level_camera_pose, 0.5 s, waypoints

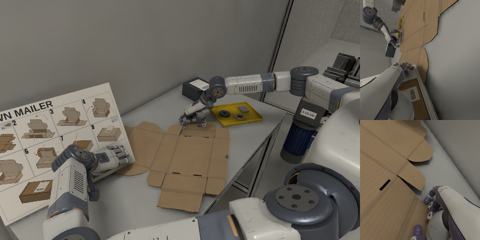R 108 671 906, 15 99 -3, -96 15 23, 29, tips 16 22 106, 15 87 108, 6 44 65, -10 41 58, -21 40 53. L -213 653 600, -27 87 41, -79 4 -61, 96, tips 14 35 107, 21 -130 107, -1 -130 108, -12 -130 105, -31 -125 83. Base. Camera 675, 4 57 82, 100 -7 0
R527668477515599497404515523029t500500500i500500500m500500500r500500500l500500500 L447663400473587541421504439096t500500500i500500500m500500500r500500500l500500500 B500500500

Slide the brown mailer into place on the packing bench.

R527671476517598496404517522014t501500500i502487498m500501499r499502498l500501499 L445663400471587540422503437096t495500499i500500501m499509504r483525510l500500501
